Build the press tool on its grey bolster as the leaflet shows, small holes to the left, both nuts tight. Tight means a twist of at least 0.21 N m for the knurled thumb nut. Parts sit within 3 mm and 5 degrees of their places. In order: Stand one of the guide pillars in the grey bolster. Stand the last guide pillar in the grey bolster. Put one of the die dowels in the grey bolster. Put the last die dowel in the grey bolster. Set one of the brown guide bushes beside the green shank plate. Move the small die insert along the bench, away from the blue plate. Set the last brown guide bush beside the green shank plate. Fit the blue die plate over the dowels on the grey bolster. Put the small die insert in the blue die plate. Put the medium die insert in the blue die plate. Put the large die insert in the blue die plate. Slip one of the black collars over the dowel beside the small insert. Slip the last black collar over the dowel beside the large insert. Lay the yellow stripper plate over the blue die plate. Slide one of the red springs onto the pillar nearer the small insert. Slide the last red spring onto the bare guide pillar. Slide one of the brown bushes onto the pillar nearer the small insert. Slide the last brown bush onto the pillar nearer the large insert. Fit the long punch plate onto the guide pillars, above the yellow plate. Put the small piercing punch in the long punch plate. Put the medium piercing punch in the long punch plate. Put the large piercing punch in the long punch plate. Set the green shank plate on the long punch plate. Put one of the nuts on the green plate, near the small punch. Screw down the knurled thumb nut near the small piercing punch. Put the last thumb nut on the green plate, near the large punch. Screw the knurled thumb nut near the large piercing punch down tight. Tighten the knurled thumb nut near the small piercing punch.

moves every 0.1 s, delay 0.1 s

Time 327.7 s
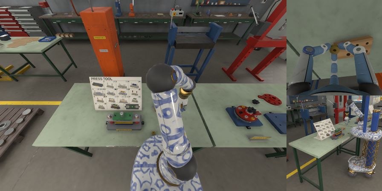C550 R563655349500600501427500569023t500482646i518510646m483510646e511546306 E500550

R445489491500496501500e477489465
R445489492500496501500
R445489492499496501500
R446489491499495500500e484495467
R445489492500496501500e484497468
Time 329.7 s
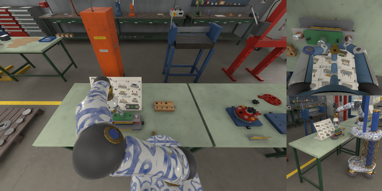C550 R447638331501600500410501544023t500482646i518510646m483510646e475551258 E500550

R498514501e495504502
Re499501501
R501500500
hold
hold
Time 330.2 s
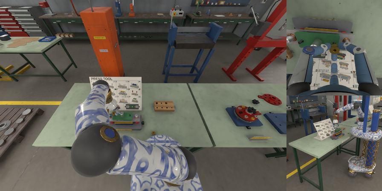C550 R445643331501600500410500544023t500482646i518510646m483510646e473553259 E500550

hold
R501502501
R501505501
R501506500
R500506500
R500507500
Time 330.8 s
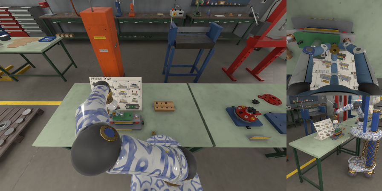C550 R446644331501600500410500544023t500482646i518510646m483510646e472554260 E500550

R500508500
R500507500
R500507500
hold
hold
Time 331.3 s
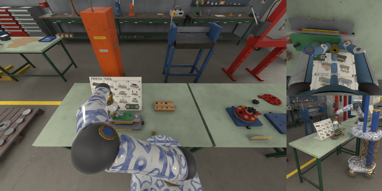C550 R446648331501600500410500544023t500481646i518509646m483510646e471555260 E500550

R500500500
hold
R500500500500502500500
R500500500500516500500e494506495
R500500500500532501500
R500500500500540501500
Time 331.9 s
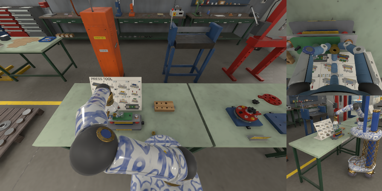C550 R446649331500600500418500558023t500481646i518509646m484510646e470556260 E500550

R500500500500541500500e490513492
R500500500500540500500
R500500500500540500500
R500500500500541500500e491514493
R500500500500538500500i486494493m511492495
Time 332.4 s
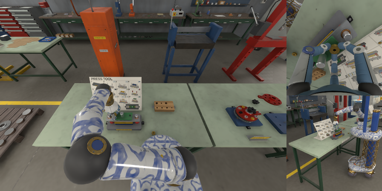C550 R446649331500600500479500598023t500481646i518509646m484510646e466562256 E500550

R500500500500524500500
R500500500500509500500
hold
hold
R500500500500507500500t500507497i490495495m509495496
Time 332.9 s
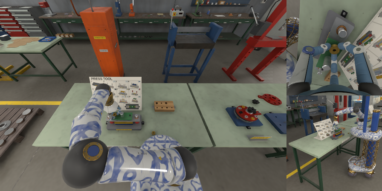C550 R446649331500600500508500600023t500481646i517509646m483509646e463565255 E500550

R500499500500513500500t500502499i496498499m503498499
R500499500500510500500t500499500i501500500m499500500
R500498500t500499500i501501500m498500500
R500496500t500498500i501501500m498500500
R500492500t500498500i502501500m498500500
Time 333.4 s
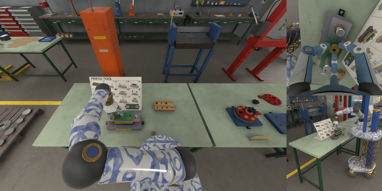C550 R446648331500600500521500598027t500479646i519510646m482511647e463566254 E500550

R501490500
R501490500i500501500m498500500e501499497
R501494500t500499500i500501500
R500498500t500499500i500501500m499501500
R500499500500501500500t500499500i501501500
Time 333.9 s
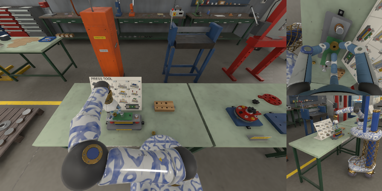C550 R446644331500600500521500598030t500477646i520511646m480511647e464565254 E500550

Rt500499500
hold
R500500500500496500500t500502500i498499500m503499500
R500500500500475500500t500504500i496498500m505497500
R500499500500453500500t500504500e509485506
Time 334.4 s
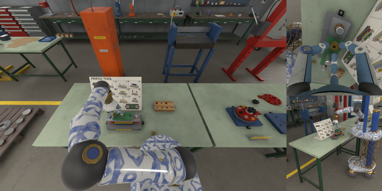C550 R446644331500600500515500599030t500477646i520512646m480511647e464565254 E500550

R500499500500442500500t500504500i496498500m505497499
R500500500500439500500t500504500i496498500e513483509
R500500501500439500500t500504500i496498500m503498500
R500500500500439500500t500502499i497498499m503498499e514484511
R500499500500440500500t500509496i488493494m513493494
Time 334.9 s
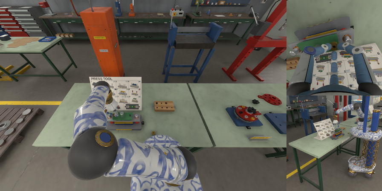C550 R445644331500600500421500561017t500484646i514509646m486508646e470556258 E500550

R500500500500440499500t500502500i498498499m503499499e514486511
R501500500500439499500t500508497i490494495m510495495
R500500500500439500500t500496502i505503503m494504503e513488512
R500499500500439500500t500497502m494503503
R500501500500444500500e512492511
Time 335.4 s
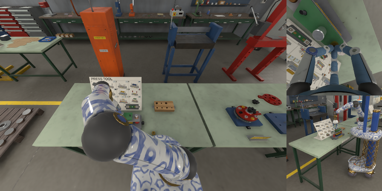C550 R445645331500600500410500456005t500488645i509505644m492505644e478549264 E500550

R500504500500465500500
R500506500500491500500
R500505500500522500500
R501505500500546500500e487509490
R500505500500558500500i500501501m499501501e483513487
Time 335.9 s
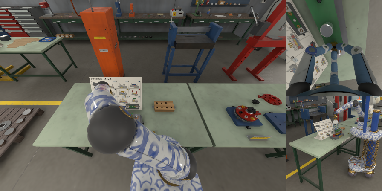C550 R445645332500600500421500439013t500485647i513507646m488507646e480547267 E500550

R500505500500561499500i500501502e483515487
R500504500500561499500i500502502m498501502e483516488
R500505500500561500500e483517488
R500505500500561500500i501503502m498501502e483517488
R500505500500561500500i501504502e484519489
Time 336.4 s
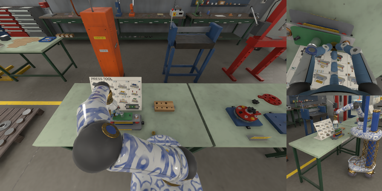C550 R445645332500600501409500541012t500485647i512505646m488507646e473553261 E500550

R500505500500561500500e484520490
R500505500500560500500i502505502m497502502e484520490
R500505500499560500500e485520492
R500505500499561500500i502505502e486521492
R500505500500561500500i502505502e487521493
